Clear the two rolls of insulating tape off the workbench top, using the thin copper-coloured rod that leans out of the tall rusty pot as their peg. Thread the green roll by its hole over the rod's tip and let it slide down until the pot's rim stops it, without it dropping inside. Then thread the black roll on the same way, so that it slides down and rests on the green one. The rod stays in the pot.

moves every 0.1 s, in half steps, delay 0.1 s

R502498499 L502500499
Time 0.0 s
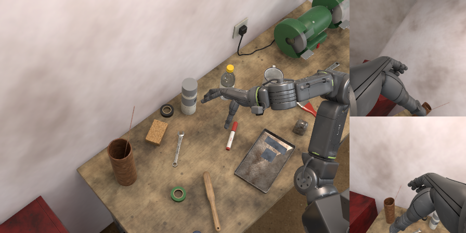C560 R529762406445578471438485577081t513490603i518589604m503590605r489590602l476588586e625770433 L553777289458512590590512541080t513510603i518411604m503411605r489410602l476412586e606827207

hold
R504498500i501500500r500491501l500498501
Rm501500500r500464495l502480506 L504498500
Ri502500500m502500500r502447473l505455497
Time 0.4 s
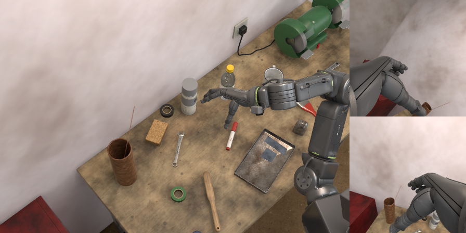C560 R529762406445578471438485577081t513490603i518589604m504590605r489575603l477582589e625770433 L553777289458512590590512541080t513510603i518411604m503411605r489410602l476412586e606827207

Rr502458456l506449473
Rr502481463l503469461
Rl501490471
Rl501500489
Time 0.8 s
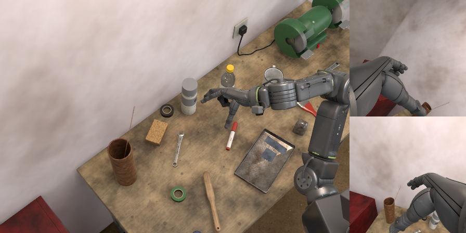C560 R529762406445578471438485577081t513489603i520589604m505590605r491533559l482532555e625770433 L553777289458512590590512541080t513510603i518411604m503411605r489410602l476412586e606827207

Rr500500496l501500495
R500508500r500500498l501500498
R496524500r500500498l500500498
R487550500501500497500
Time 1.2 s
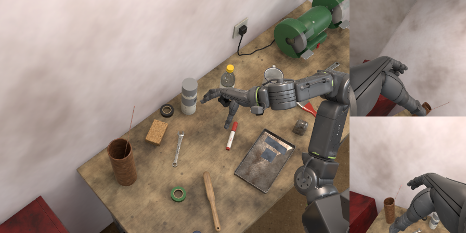C560 R529763406445578471438485577081t513489603i520589604m505590605r491533556l482532551e625770433 L553777289458512590590512541080t513510603i518411604m503411605r489410602l476412586e606827207

R479578501502498495500
R473604502502498493500
R468620501503498490500
R470630500503498490500
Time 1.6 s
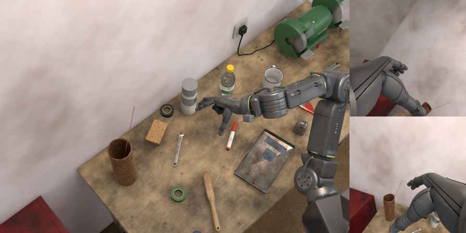C560 R524778406448580471437486577081t513489603i520589604m505590605r492533556l482532551e623774437 L553777289458512590590512541080t513510603i518411604m503411605r489410602l476412586e606827207

R472632500503496490500e479524523
R474634499503496490500e478524521
R474634499503496490500e473520519
R477636500503498490500
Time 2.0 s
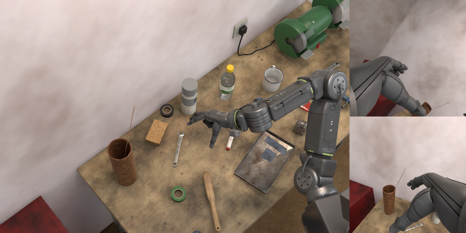C560 R519800406453583472435488575081t513489603i520589604m505590605r492533556l482532551e619778441 L553777290458512590590512541080t513510603i518411604m503411605r489410602l476412586e606827207

R478636499503498490500
R481636501503498490500
R483636500503498490500
R485636499503498490500
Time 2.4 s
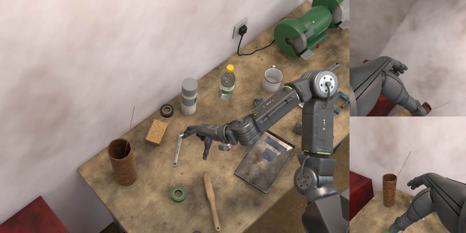C560 R515822406457586472433491574081t513489603i520589604m505590605r492533556l482532551e612782444 L553777289458512590590512541080t513510603i518411604m503411605r489410602l476412586e606827207

R487638499503498490500
R489638500503498490500
R490638502503498490500
R492638501503496490500
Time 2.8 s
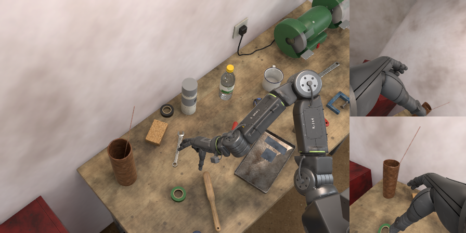C560 R513845406463589473432494573081t513489603i520589604m505590605r492533556l482532551e603790447 L553777290458512590590512541080t513510603i518411604m503411605r489410602l476412586e606827207

R496638500503496490500e440566516
R497638499503498490500e442576515
R500636500503498490500e444582510
R502636499503498490500
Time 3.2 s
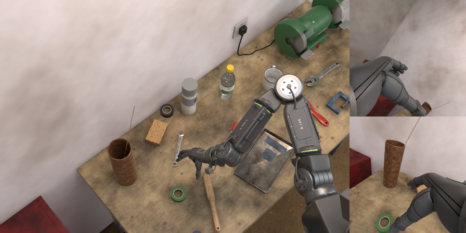C560 R512868406468591474430496572081t513489603i520589604m505590605r492533556l482532551e593801450 L553777290458512590590512541080t513510603i518411604m503411605r489410602l476412586e606827207

R502636499504498492500
R504628499504498492500
R504614499502498493500
R504590499502498495500
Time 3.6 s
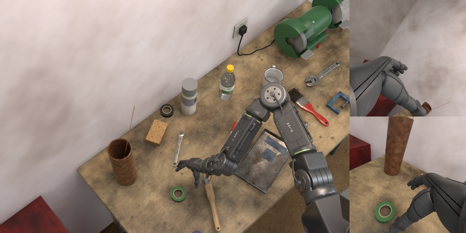C560 R512890406473593475429499571081t513489603i520589604m505590605r492533556l482532551e587817451 L553777290458512590590512541080t513510603i518411604m503411605r489410602l476412586e606827207

R504566499500498496500
R504542499501500497500
hold
hold
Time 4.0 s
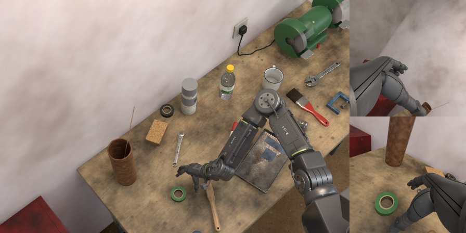C560 R512899406475594475429500570081t513489603i520589604m505590605r492533556l482532551e585824450 L553777290458512590590512541080t513510603i518411604m503411605r489410602l476412586e606827207

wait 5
R504496499
hold
hold
hold
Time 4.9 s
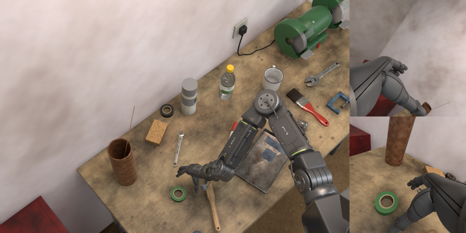C560 R512899406475594475429500570081t513489603i520589604m505590605r492533556l482532551e585824450 L553777290458512590590512541080t513510603i518411604m503411605r489410602l476412586e606827207

R502500499
R493508494
R482518487
R468532478
R462546472
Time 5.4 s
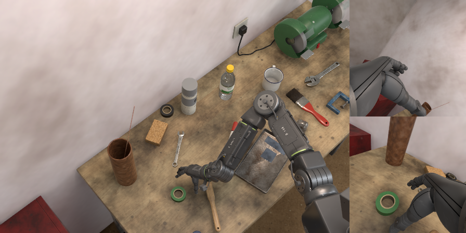C560 R510900405475594475429500570081t513489603i520589604m505590605r492533556l482532551e584829450 L553777290458512590590512541080t513510603i518411604m503411605r489410602l476412586e606827207

R464554473
R473558478t500503501i500497501m500497500
R482552485t500506502i500495502l500501499
R490542491t500522504i499487503m500489501r500501498l500500498
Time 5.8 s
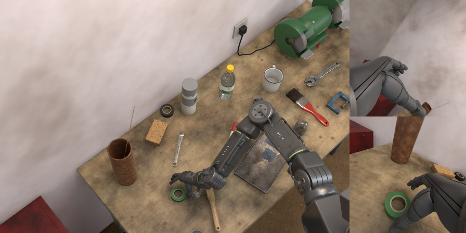C560 R504909401475594475429500570081t513491604i520587605m505588605r492533556l482532551e582843446 L553777290458512590590512541080t513510603i518411604m503411605r489410602l476412586e606827207

R498526494t500503501i500498500m500498500r500501500l500500499
R501512497t500496499i500503499
R502504499500500500500r500500501l500500501
hold
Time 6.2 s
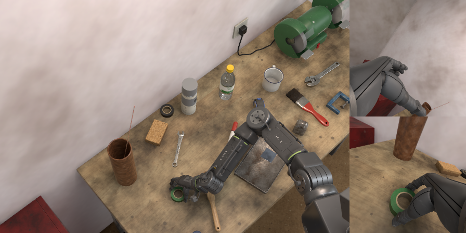C560 R503914400475594475429500570074t513496605i519581607m505585605r492534555l482533549e581846445 L553777290458512590590512541080t513510603i518411604m503411605r489410602l476412586e606827207

hold
hold
Rt500505500i500499499m500494500
Rt500511500i500493499m500489500
Rt500511500m500488500
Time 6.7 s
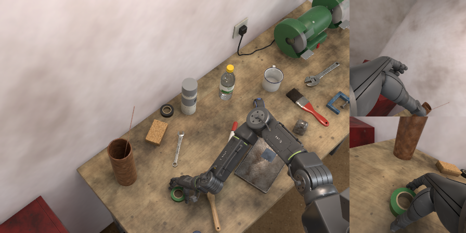C560 R503914400475594475429500570072t513497605i519581607m505582605r492534556l482533550e581846445 L553777290458512590590512541080t513510603i518411604m503411605r489410602l476412586e606827207

Rt500510499i501495498m500493500
Rt500504500i501494499m500495500
Ri500501500m500498500
Rt500510500i499499501m500494499r500500498l501501498
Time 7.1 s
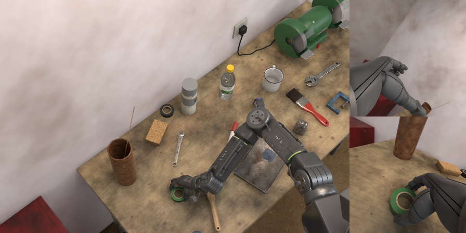C560 R503914400475594475429500570057t513504604i520574605m505574605r492534556l482533550e581846445 L553777290458512590590512541080t513510603i518411604m503411605r489410602l476412586e606827207

Rt501519499i499496501m500492499
R502488499i500494501m500491499r500500497
R503472501t501518498i500492499m500488498l500500498
R500444504r500500498
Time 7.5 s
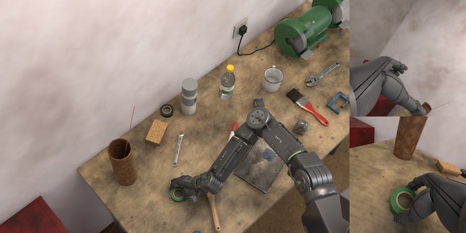C560 R503913400475594475429500570055t513507605i520575606m505574605r492534553l482534548e581845445 L553777290458512590590512541080t513510603i518411604m503411605r489410602l476412586e606827207

R498414511r500500498l500500498
R492392524497498503500t500518498i500493500r500500498l501500498
R486378544494496507500
R481374558493494509500r500500498l500501498
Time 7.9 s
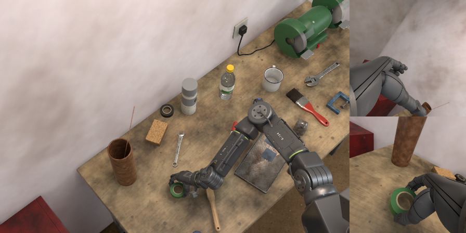C560 R502900403475593474429500570055t513506604i520574605m505574605r492534551l482533546e583833448 L553777290458512590590512541080t513510603i518411604m503411605r489410602l476412586e606827207

R476374569491494510500
R473374572491494510500
R474374574489494511500r500501498l500501498
R474374574489494511500
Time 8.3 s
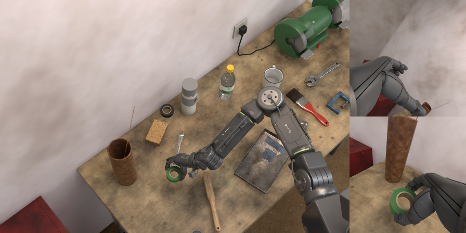C560 R498880413471590469426500568055t513506604i520574605m505574605r492534549l482534544e588812451 L553777290458512590590512541080t513510603i518411604m503411605r489410602l476412586e606827207

R474374574490494512500
R472376574492494512500
R473378576492494512500r500501499e529432485
R472376574492494512500e525448486
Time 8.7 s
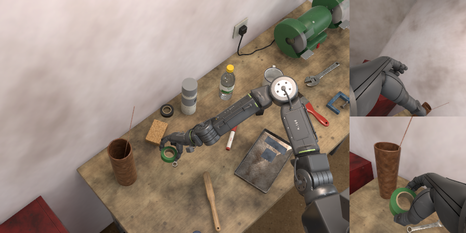C560 R493860425467587463424499565055t513506604i520574605m505574605r492535548l482535543e594797449 L553777290458512590590512541080t513510603i518411604m503411605r489410602l476412586e606827207

R474376574490494512500e521474494
R474374574490494512500
R474376574489494511500
R474376574489494511500
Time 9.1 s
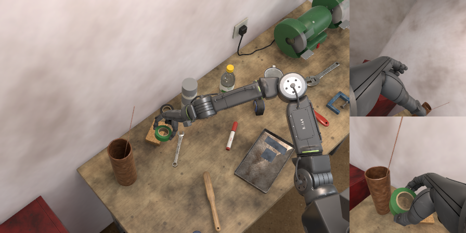C560 R488840438463582457422498563055t513506604i520574605m505574605r492535547l482535542e598795448 L553777290458512590590512541080t513510603i518411604m503411605r489410602l476412586e606827207

R474378574491494510500
R472376568492494512500
R471376564492494512500e444524493
R471384547491494510500e439490480
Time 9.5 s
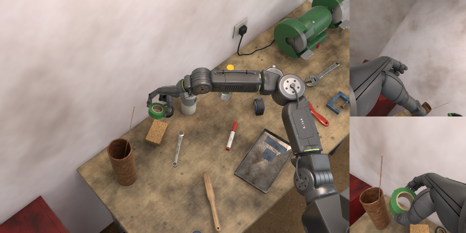C560 R483820449460578451420497560055t513506604i520574605m505574605r492535547l482535542e592802450 L553777290458512590590512541080t513510603i518411604m503411605r489410602l476412586e606827207

R468396523491496510500
R468414495493496509500
R472436476495496508500
R480458475
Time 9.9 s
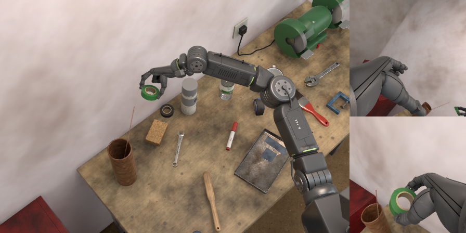C560 R478804454458573446419496558055t513506604i520574605m505574605r492535547l482535542e584796445 L553777290458512590590512541080t513510603i518411604m503411605r489410602l476412586e606827207

hold
R497490493
hold
hold
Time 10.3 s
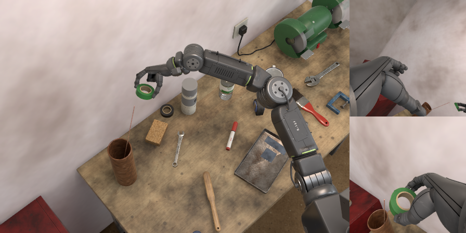C560 R475800451458572445418495557055t513506604i520574605m505574605r492535547l482535542e582794443 L553777290458512590590512541080t513510603i518411604m503411605r489410602l476412586e606827207

hold
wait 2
R506498498
R507498497
hold
